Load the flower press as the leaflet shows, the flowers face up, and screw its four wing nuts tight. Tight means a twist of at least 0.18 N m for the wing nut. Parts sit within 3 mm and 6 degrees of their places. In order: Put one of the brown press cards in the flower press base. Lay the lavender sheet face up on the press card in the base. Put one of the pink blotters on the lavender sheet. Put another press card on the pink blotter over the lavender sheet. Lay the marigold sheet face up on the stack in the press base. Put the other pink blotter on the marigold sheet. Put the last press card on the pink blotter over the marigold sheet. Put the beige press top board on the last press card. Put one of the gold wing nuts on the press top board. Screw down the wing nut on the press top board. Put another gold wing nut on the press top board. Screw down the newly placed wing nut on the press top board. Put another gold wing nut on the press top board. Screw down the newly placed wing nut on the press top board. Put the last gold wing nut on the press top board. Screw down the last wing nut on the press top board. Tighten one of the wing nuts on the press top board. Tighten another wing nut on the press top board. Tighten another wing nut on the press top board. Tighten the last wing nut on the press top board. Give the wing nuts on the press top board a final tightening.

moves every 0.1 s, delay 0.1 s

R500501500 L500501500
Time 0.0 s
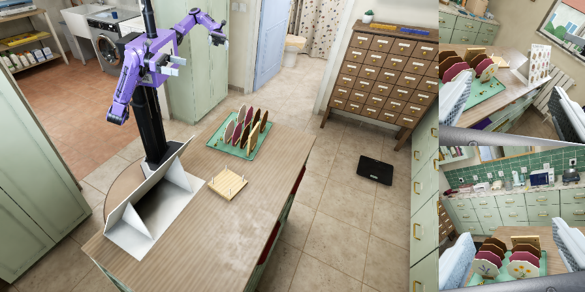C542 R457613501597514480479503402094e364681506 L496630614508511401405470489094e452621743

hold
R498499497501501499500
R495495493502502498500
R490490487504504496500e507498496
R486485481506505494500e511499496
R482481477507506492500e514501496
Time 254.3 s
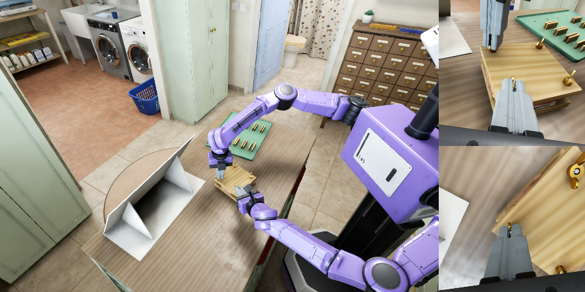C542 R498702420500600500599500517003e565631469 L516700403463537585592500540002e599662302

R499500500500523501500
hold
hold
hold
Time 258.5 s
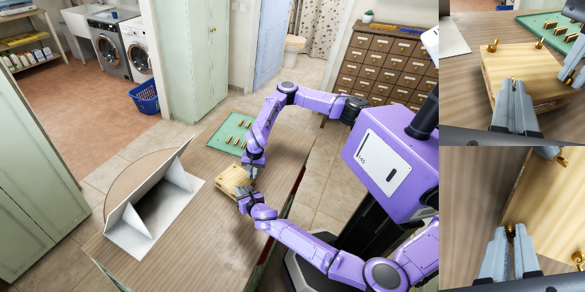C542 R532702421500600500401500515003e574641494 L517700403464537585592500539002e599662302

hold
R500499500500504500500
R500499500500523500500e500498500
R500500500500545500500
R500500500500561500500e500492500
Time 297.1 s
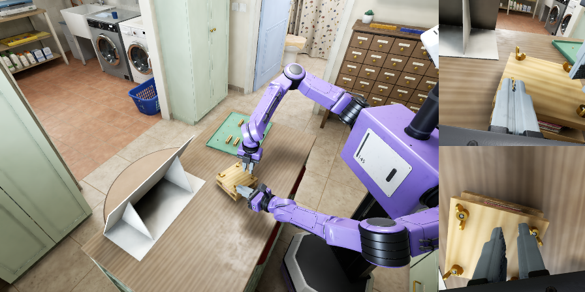C542 R531698423500600500595500469018e575619490 L517700404429526565568500574002e591632313

R511500488500468500500
R505500494500470500500
R501500499500479500500
R500500500500489500500
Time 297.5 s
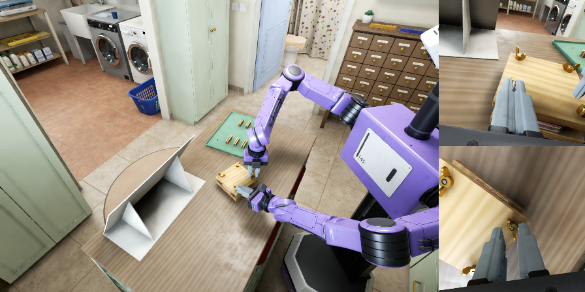C542 R534698420500600500600500505018e575620490 L517700404429526565568500574002e591632313

hold
hold
hold
R500503500
R501506500499500499497
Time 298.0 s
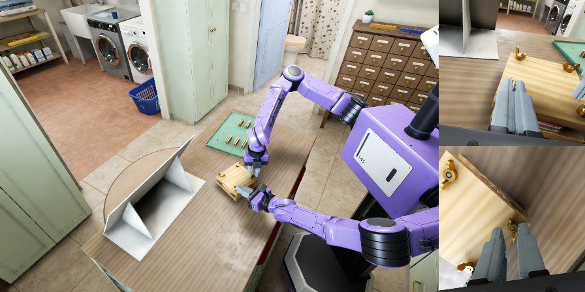C542 R534698420500600500600500508018e575620490 L517700404429526565568500574002e591632313

R501509501e499508502
R501508501
hold
R500502500
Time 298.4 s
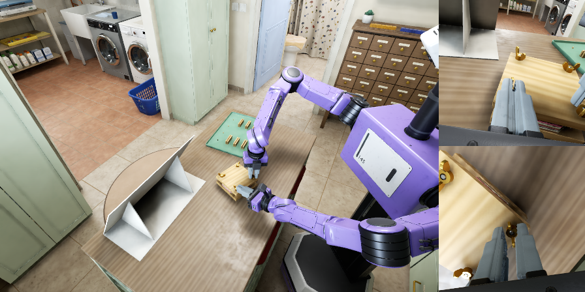C542 R534701420501600499600499508015e574622490 L517700404429526565568500574002e591633313

hold
R501500500500500500485
hold
R501500500
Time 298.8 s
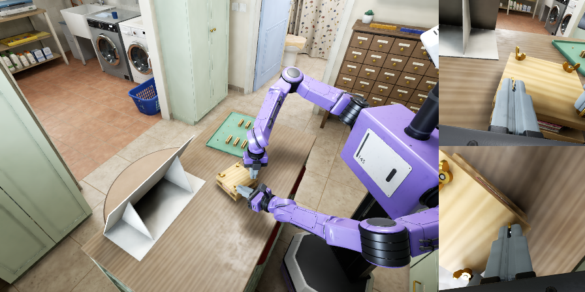C542 R534701420501600499600500508003e574623490 L517700404429526565568500574002e591632313

hold
R500500500500512500500
R500500500500533500500
R500500500500553500500e500488494
R500500500501563500500
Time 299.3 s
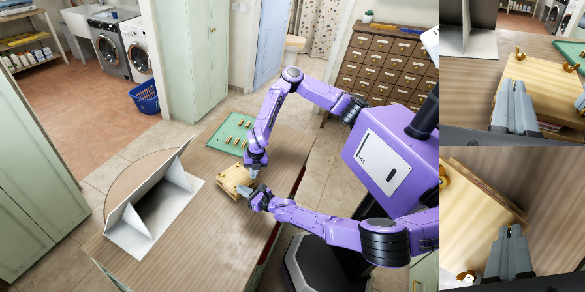C542 R534701420500600499600500495003e574621490 L517700404429526565568500574002e591633313

R500500500500554499500
R500500501500533500500
R500500501500514500500e500499499
hold
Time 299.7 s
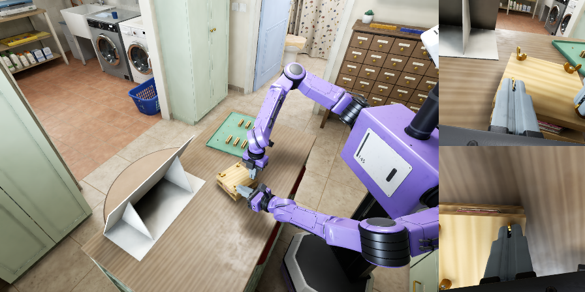C542 R534702420500600499578499438003e575617488 L517700404429526565568500574002e591633313

hold
hold
R500500501501508500500
R500500501501514500500
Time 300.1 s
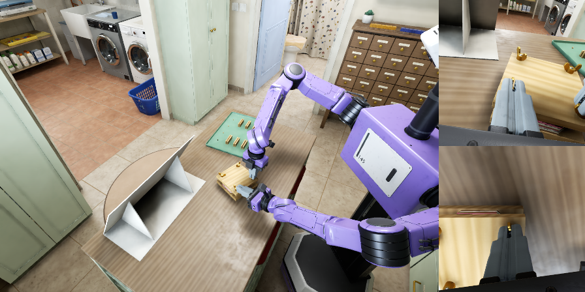C542 R534702420500600499577499436003e575617488 L517700404429526566568500574002e591633313

R500500501501514500500
hold
hold
hold
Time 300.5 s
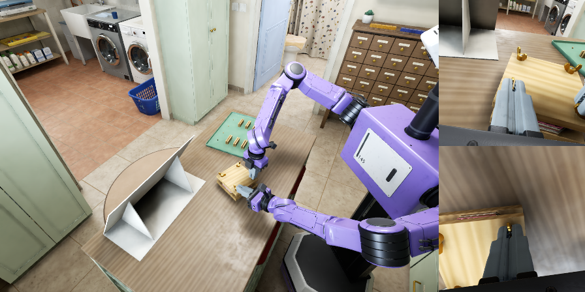C542 R534702420500600500568499427004e575616487 L517700404429526566568500573002e591633313

R499500501500502500514
R499500501500501500512
R500500501500501500500
hold
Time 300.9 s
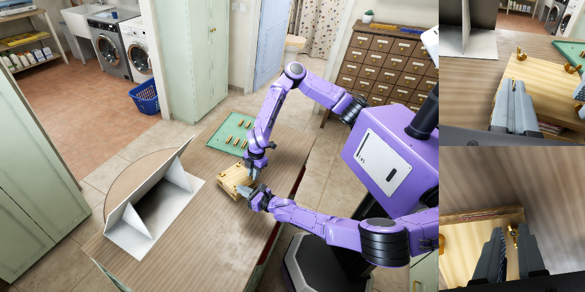C542 R534702420500600499568499426016e575616487 L517700404429526566568500574002e591633313

hold
hold
R500499500 L500500500500500500515
R500495500 L500500500500500500514
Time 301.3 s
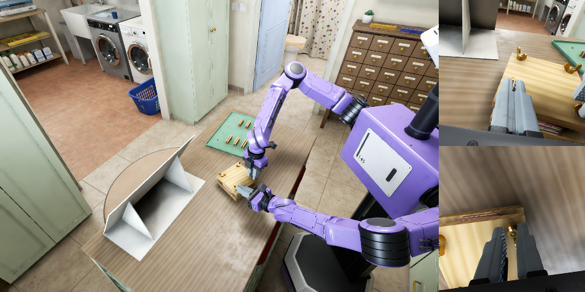C542 R534702420500600500567499426016e575616487 L517700404429526566568500574003e591633313

R500490500500499500500
R500490500500493500500
R500492500500485500500e501503504 L502499499
R500496500500479500500e499507503 L507497494501500498500
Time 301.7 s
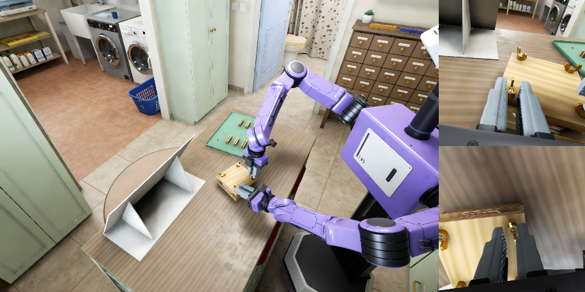C542 R534699420500600500570499429016e575615488 L517700404429526566568500574016e591633313

R500499500500478500500e499508503 L513495488501501496495
R500500500500478500500 L515495487503502491500
R501500499500478500500 L514497489505503485500
R500499499500477500500 L510498494507504481500
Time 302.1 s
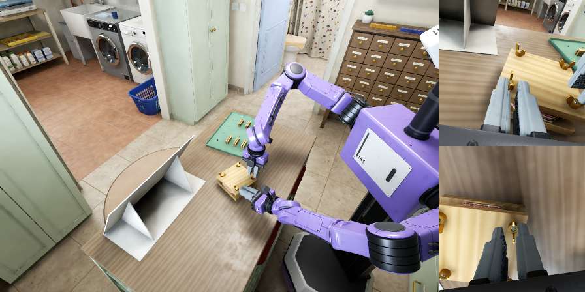C542 R534698420501600500587499450016e575617489 L521699400432529567568494573011e593630309

R500500500500477500500 L508499496508505480500
R499500500500478500500 L507500498508505480500
R500501500500478500500e499507503 L507500498507505479497
R499500499500478500500 L507500498507505479500
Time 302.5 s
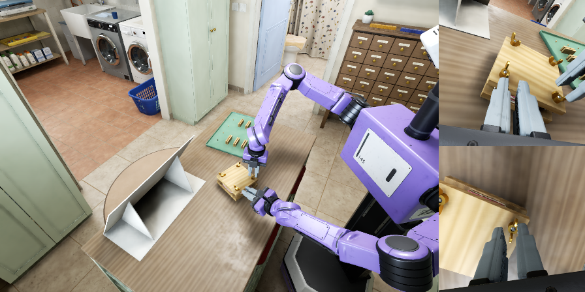C542 R534698420501600500598499479016e575619489 L524699399445538574567468566008e596634300

R498500498500478501500 L506500498507504480500
R494500494500478500500 L507502499507504480500
R488500490500478500500 L507502500507504480500
R483500485500478500500e489509484 L508503502508505480500
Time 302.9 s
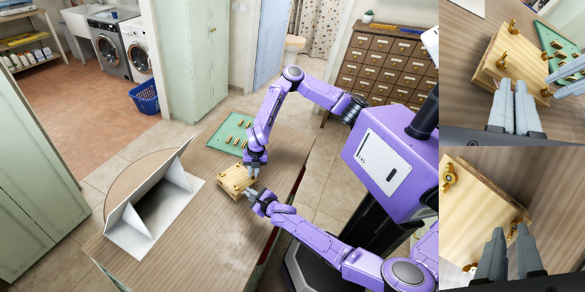C542 R533698419500600500600500503016e574620489 L526699399457543579561449561006e600645295

R479500483500478500500 L508504504508505480494
R477500480500478501500 L509505506508505480500
R475500479500478501500 L510505508508505479500
R476500480500477501500 L510506509508505479500
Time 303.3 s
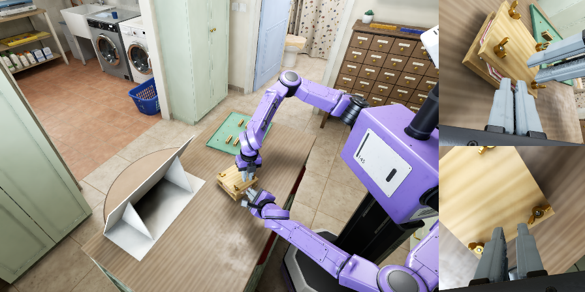C542 R525698413501600500596499529016e570623483 L529700400473544586549430552006e601655295

R477500481499478500500 L510507510507504480500
R480500484499478500500 L510509511507504480500
R484500487500478501500 L510509512507504480500
R490500492500477501500e496510491 L510510512508505480500
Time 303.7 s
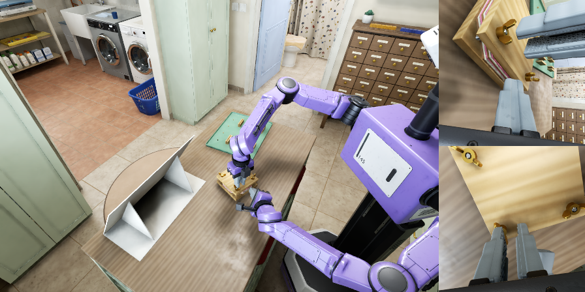C542 R517698406501600500582499557016e566627472 L533704404490540591530414541000e600661300

R495499496500479501500 L510509512507505480500
R498500499500486500500 L510509513507504480500
R499500500500493500500 L509508513507504481500
R500500500 L505507513505503485500
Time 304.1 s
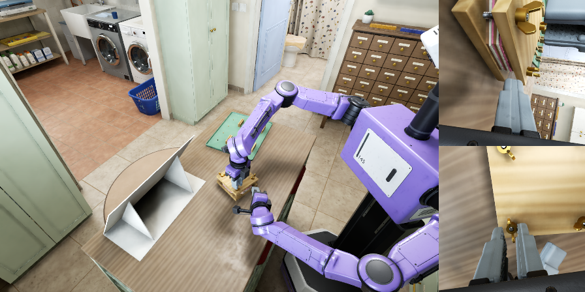C542 R516698405501600500569499572016e565629471 L536707409504533594510406532000e598665307

L500504512503502491500
L498501509501501496500
hold
hold
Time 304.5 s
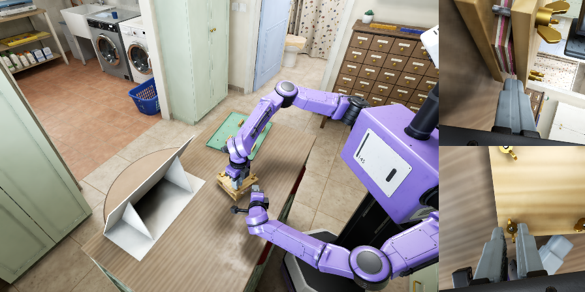C542 R516698405501600500569499572016e565629471 L536708412509529595502404529000e597667312

hold
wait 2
R500503500500500501500
R500506500
R501509500500499501500
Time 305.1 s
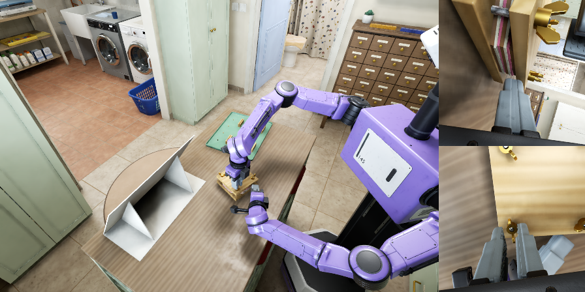C542 R516699405500600500569500572016e565629471 L536708412509529595502404529000e596667312

R500508500
R500506500
hold
hold
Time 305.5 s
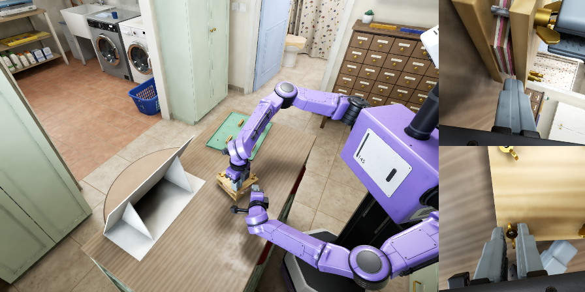C542 R516702405500600500569500573016e565630471 L536708412509529595502404529000e596667312

R501500499500500500484
hold
hold
R500500500
